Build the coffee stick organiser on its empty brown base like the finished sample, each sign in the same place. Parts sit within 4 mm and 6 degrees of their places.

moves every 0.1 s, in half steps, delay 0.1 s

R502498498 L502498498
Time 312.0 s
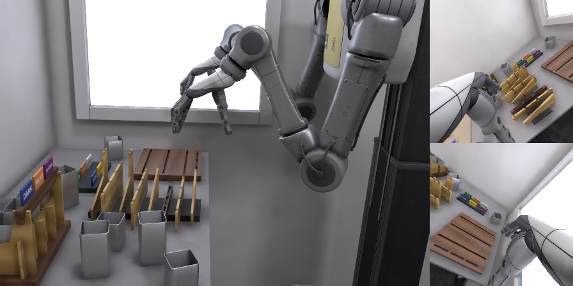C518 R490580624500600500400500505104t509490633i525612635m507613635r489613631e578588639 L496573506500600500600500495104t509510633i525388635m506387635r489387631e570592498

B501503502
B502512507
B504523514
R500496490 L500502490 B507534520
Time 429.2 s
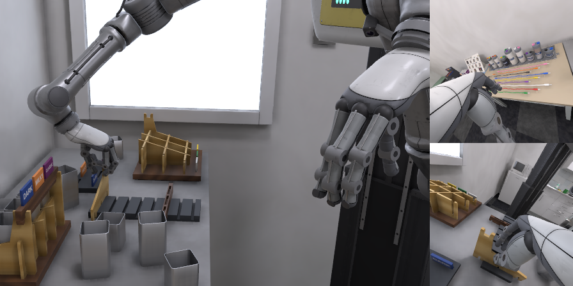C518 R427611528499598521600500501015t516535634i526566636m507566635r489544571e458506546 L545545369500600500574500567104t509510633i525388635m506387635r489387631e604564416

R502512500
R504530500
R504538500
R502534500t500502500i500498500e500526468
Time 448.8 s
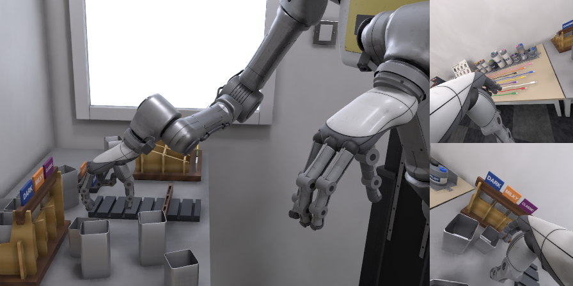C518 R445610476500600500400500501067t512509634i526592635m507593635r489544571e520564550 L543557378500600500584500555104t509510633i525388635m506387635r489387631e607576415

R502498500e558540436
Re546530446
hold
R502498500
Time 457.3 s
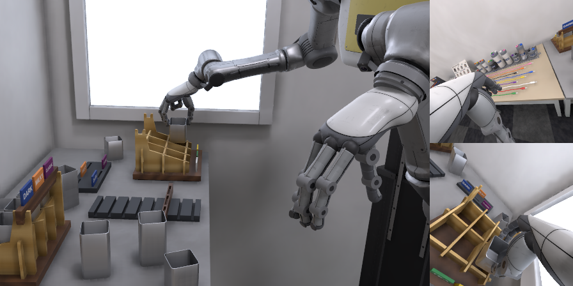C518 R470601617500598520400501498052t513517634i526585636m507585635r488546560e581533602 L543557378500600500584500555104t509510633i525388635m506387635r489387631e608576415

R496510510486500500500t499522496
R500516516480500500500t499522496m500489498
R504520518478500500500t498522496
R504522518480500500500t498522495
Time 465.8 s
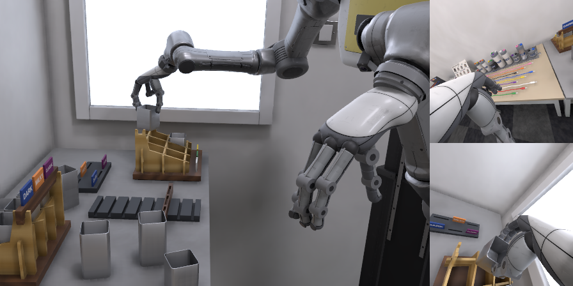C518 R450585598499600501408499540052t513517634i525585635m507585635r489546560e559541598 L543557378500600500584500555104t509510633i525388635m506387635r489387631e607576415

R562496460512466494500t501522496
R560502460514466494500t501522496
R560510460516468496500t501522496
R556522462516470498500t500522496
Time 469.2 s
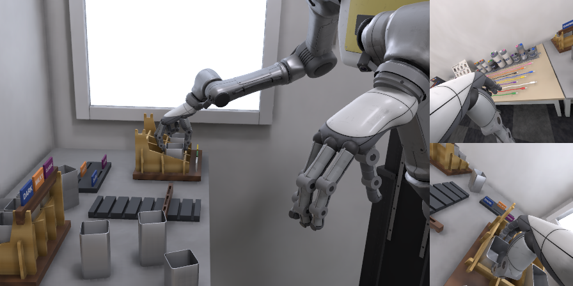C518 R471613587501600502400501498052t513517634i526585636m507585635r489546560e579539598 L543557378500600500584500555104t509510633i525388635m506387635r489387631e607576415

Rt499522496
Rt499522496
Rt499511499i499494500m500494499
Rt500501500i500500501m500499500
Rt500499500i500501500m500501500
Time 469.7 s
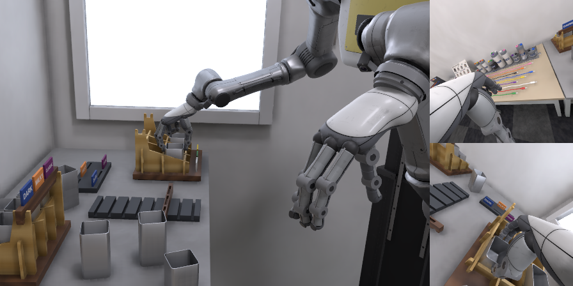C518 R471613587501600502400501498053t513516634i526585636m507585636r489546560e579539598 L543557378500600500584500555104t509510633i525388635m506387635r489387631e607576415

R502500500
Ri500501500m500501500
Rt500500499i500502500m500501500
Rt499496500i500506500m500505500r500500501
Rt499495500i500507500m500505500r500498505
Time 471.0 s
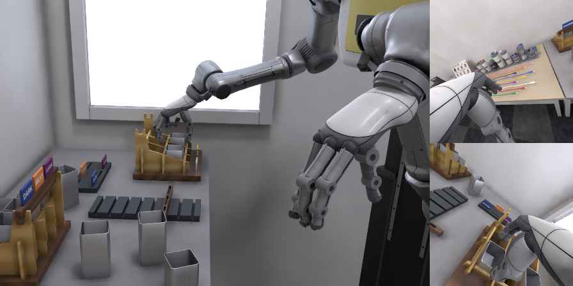C518 R471605586501600502400501498067t512509634i526592636m507593635r489543571e580535601 L543557378500600500584500555104t509510633i525388635m506387635r489387631e607576415

R512456412498494500500
R512476400500492500500
R512490396500492500500
R512498396498492500500
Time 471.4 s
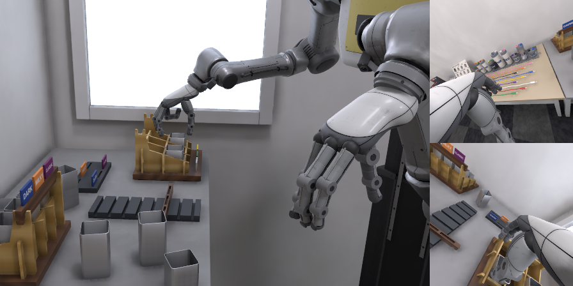C518 R473595569501600502400501494067t512509634i525593636m507593636r489543571e581537599 L543557378500600500584500555104t509510633i525388635m506387635r489387631e607576415

R514502394498490500500
R514504396498490500500
R514504396498492500500e478544462
R514506396500492500500e474544458
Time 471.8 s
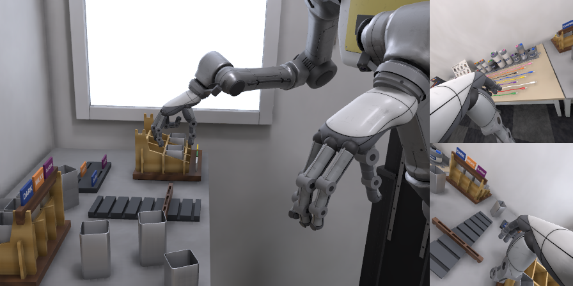C518 R476596546500600501401501487067t512509634i525593636m507593636r489543571e578547591 L543557378500600500584500555104t509510633i525388635m506387635r489387631e607576415

R514506396500492500500
R514506396498492500500
R514504396498492500500
R514504396498492500500
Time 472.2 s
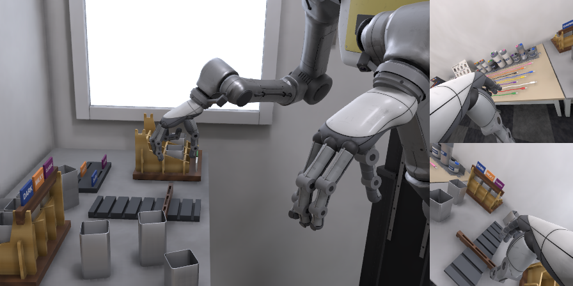C518 R479597523500600501402500481067t512509634i525593636m507593636r489543571e573558580 L543557378500600500584500555104t509510633i525388635m506387635r489387631e607576415

R514504398500492500500
R514504398500492500500
R514504396498492498500e468536434
R514504396498492498500e468532434
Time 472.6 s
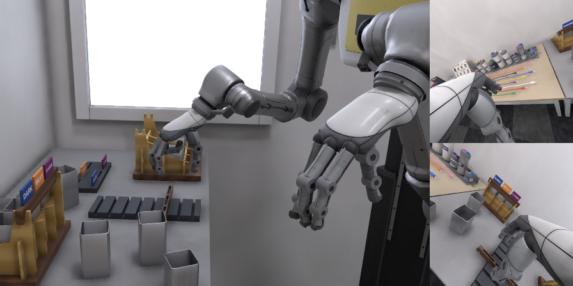C518 R481599500500600501403500476067t512509634i525593636m507593636r489543571e567568565 L543557378500600500584500555104t509510633i525388635m506387635r489387631e607576415

R514504396498492500500e472528430
R514504396498492500500
R514506398500492500500
R514504396500492500500
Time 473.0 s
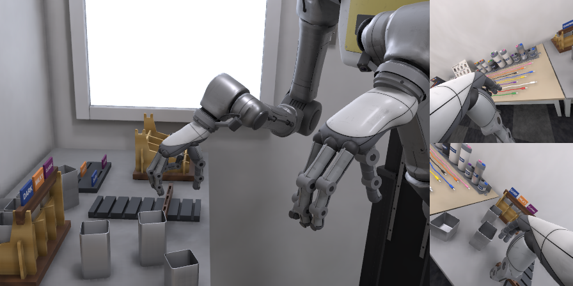C518 R484600477500600501405501470067t512509634i525593636m507593636r489543571e561574550 L543557378500600500584500555104t509510633i525388635m506387635r489387631e607576415

R514504396498492500500e458512440
R514506398498492500500e446506452
R512514404498492500500e442500456
R512524412498492500500e448498460
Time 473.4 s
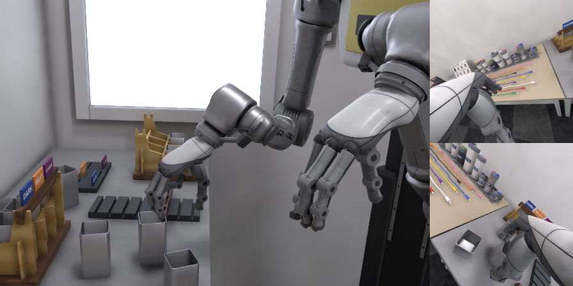C518 R487602453500600501407500464067t512509634i525593636m507593636r489543571e553577535 L543557378500600500584500555104t509510633i525388635m506387635r489387631e607576415

R510532434498494500500e470500468
R506536462e492500482
R504528484
R502514498
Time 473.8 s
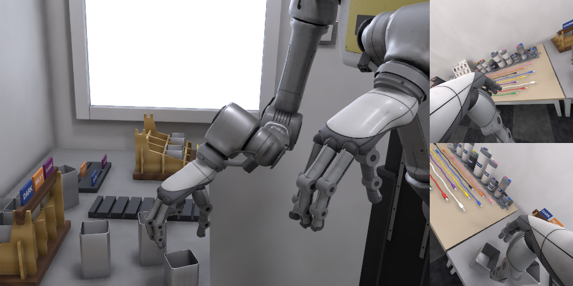C518 R489609438500600501408500461067t512509634i525593636m507593636r489543571e546577527 L543557378500600500584500555104t509510633i525388635m506387635r489387631e607576415

hold
hold
hold
hold
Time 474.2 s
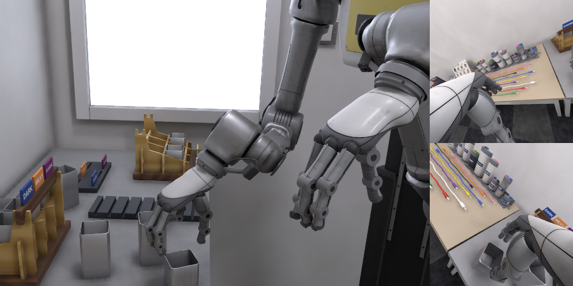C518 R489610438500600500408500461067t512509634i525593636m507593636r489543571e546577527 L543557378500600500584500555104t509510633i525388635m506387635r489387631e608576415

hold
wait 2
R502516504
R502534504
R502540502
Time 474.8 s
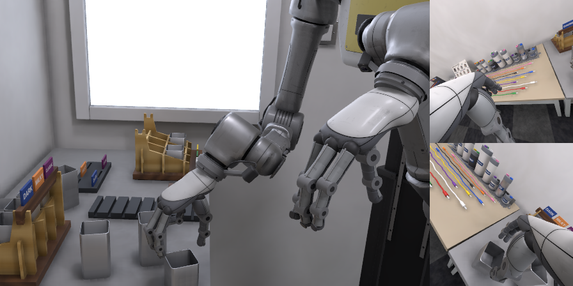C518 R489613438500600500408500461067t512509634i525593636m507593636r489543571e547577528 L543557378500600500584500555104t509510633i525388635m506387635r489387631e608576415

R502534502t500501500i500499500m500498500
R502522502t501504500i500496500m500495500
R500510500m500495500
Rt501504500i500496500m500495500
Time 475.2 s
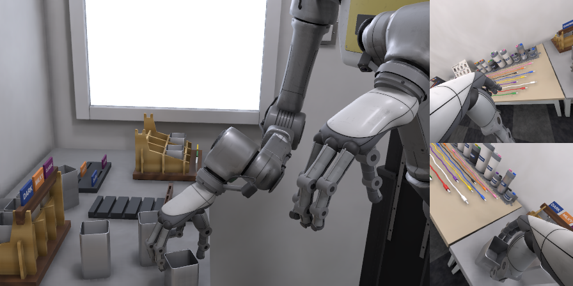C518 R489620438500600500408500461062t512511634i525590636m507589636r489543571e548577529 L543557378500600500584500555104t509510633i525388635m506387635r489387631e608576415

Rt501504500i500495500m500494500
R502498502t501504500m500494500
Rt500499500i500495500m500499500
Ri500495500
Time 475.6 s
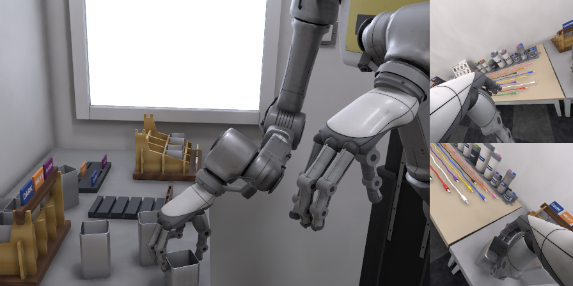C518 R489620438500600500408500461055t513514634i525585636m507585636r489543571e548577529 L543557378500600500584500555104t509510633i525388635m506387635r489387631e608576415

Rt500504500i500499500m500497499
Rt501514498i500497499m499493498r500501498
Rt502522497i499493499m499490498r500500497
Rt502523496i499490498m499489497r500500497
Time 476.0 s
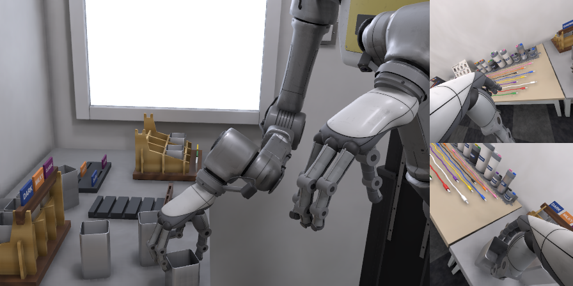C518 R489620438500600500408500461053t513515634i526584635m507584635r489544570e548577529 L543557378500600500584500555104t509510633i525388635m506387635r489387631e608576415

R502496500t502523496i499488498m500487497r500500497
R502486500t501522496r500500497
R502474500t501522496r500500497
R502454500t501523496r500501497
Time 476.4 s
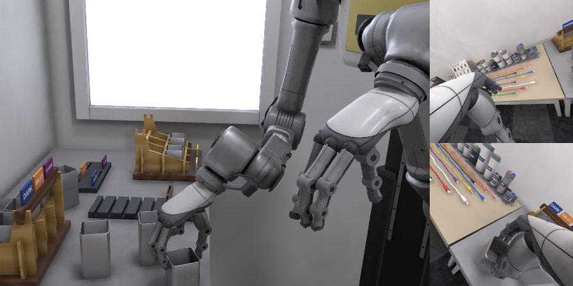C518 R489618438500600500408500461052t513516634i525583635m507583635r489543566e548577529 L543557378500600500584500555104t509510633i525388635m506387635r489387631e608576415

R500434502t501523496r500501497e482498496
R500414508t501523496r500501497
R500404520t501523496
R498412546500502500500t501523496r500501498
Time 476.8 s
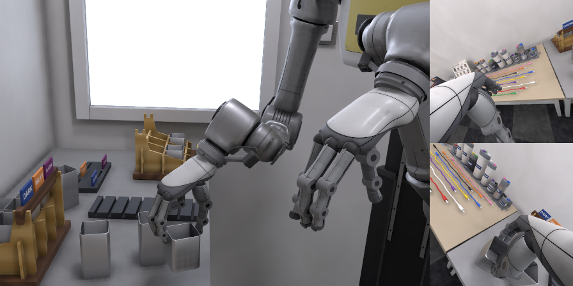C518 R489603439500600500408500461052t513516634i526583635m507583635r489545562e546577528 L543557378500600500584500555104t509510633i525388635m506387635r489387631e608576415

R496426570502504500500t501523496
R494446590502506500500t501523496r500502499e498494552
R492464600500508500500t501523496e504490568
R490476604500506500500t501523496
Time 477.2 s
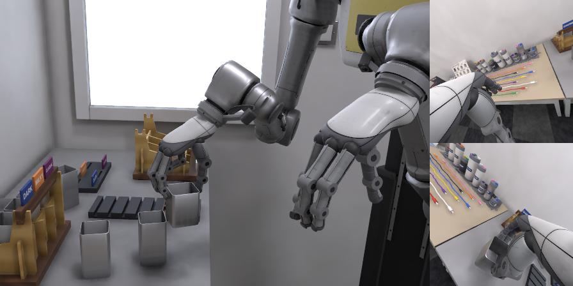C518 R488588455500600499407500464052t513516634i526583635m507583635r489546560e545576535 L543558378500600501584500555104t509510633i525388635m506387635r489387631e608576415

R490484606502506500500t501523496
R492492606502508500500t501523496
R494498606502508500500t501523496
R492500604502508500500t501523496
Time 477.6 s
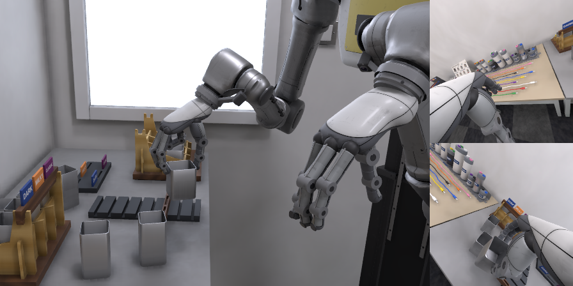C518 R485586479500600499405500469052t513516634i526583635m507583635r489547560e550572553 L543557378500600501584500555104t509510633i525388635m506387635r489387631e607576415

R492502604500508500500t501523496e536462586
R492504604500508500500t501523496
R492502606502506502500t501523496
R492502606502506502500t501523496
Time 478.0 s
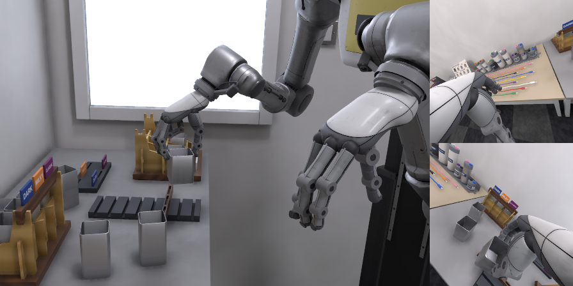C518 R482587502500600500403500474052t513516634i526583635m507583635r489547560e559564572 L543557378500600500584500555104t509510633i525388635m506387635r489387631e607576415

R492502604500508500500t501523496
R492502604500508500500t501523496
R494504604502508502500t501523496
R494504604502508502500t501523496
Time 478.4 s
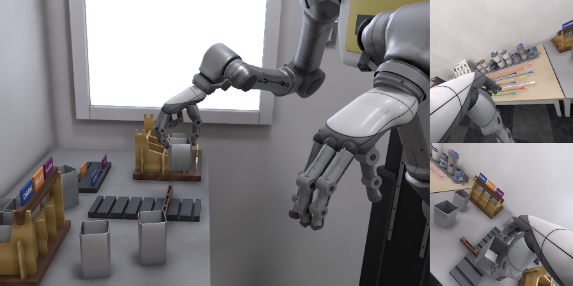C518 R480588525500600499402500479052t513516634i526583635m507583635r489547560e569553587 L543557378500600500584500555104t509510633i525388635m506387635r489387631e607576415

R492502604502508500500t501523496
R492502604502508500500t501523496
R492502604502508502500t501523496e530444538
R494502604504506502500t501523496e526446534
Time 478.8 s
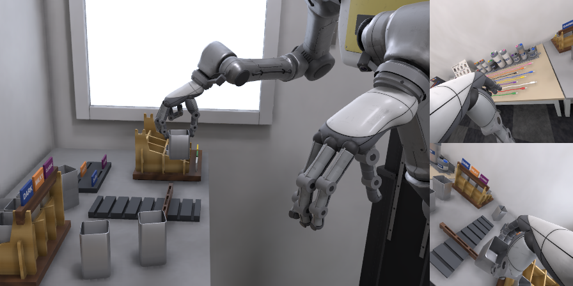C518 R477589549500600500401500485052t513516634i526583635m507583635r489547560e577541597 L543557378500600500584500555104t509510633i525388635m506387635r489387631e607576415

R494502604506506502500t501523496e520456526
R492502602510508502500t501523496e514466520
R494502600514508502500t501523496e510470516
R494504600516508502500t501523496
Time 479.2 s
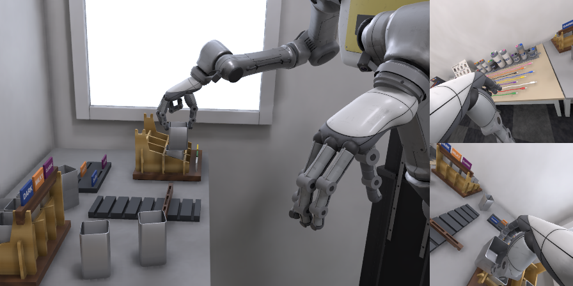C518 R475590572500600505401500490052t513516634i526583635m507583635r489547560e581530603 L543557378500600500584500555104t509510633i525388635m506387635r489387631e607576415

R492504600518508502500t501523496
R494504596516508502500t501523496
R496508584514506500500t501523496
R496516560512504500500t500523496
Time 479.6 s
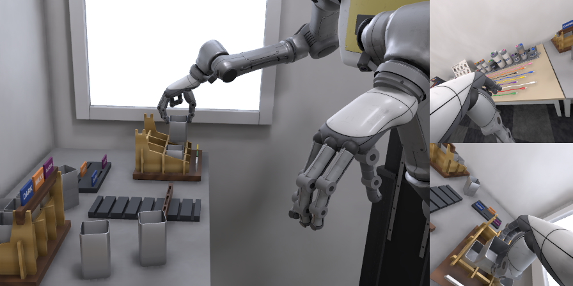C518 R472591594499599516400500496052t513516634i526583635m507583635r489547560e583525606 L543557378500600500584500555104t509510633i525388635m506387635r489387631e607576415

R498522536t500523496
R500516514504502502500t500523496
Rt500523496
Rt500523496
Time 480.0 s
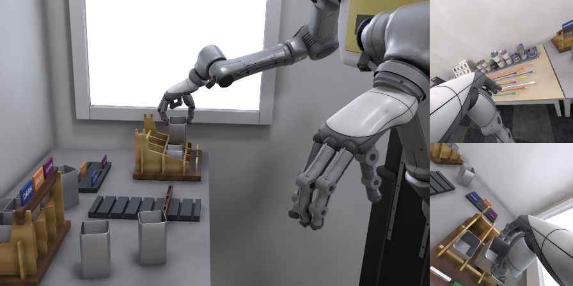C518 R471595602499598521400500497052t513516634i526583635m507583635r489547560e582526606 L543557378500600500584500555104t509510633i525388635m506387635r489387631e607576415

Rt500523496
Rt500523496
Rt500523496
Rt500523496
R504496498t500523496
Rt500523496
Rt500523496
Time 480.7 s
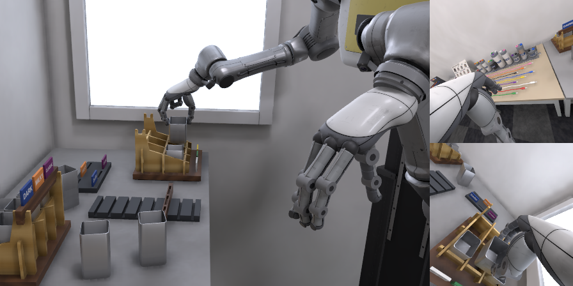C518 R472595601499598521400500497052t513516634i526583635m507583635r489547560e582527605 L543557378500600500584500555104t509510633i525388635m506387635r489387631e607576415

Rt500523496
Rt500523496
R500502500t500523496
R498506500502500498500t500523496
R498510500t500523496
R500514498t500523496
